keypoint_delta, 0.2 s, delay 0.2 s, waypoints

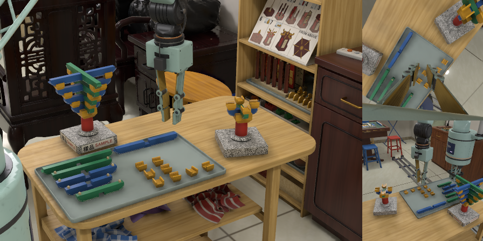R -36 749 1622, 1 100 2, 84 0 -54, 28. Base. Camera 923, 0 43 90, 100 1 0

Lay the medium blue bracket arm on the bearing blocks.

R422530442505500507487500485 B500500500
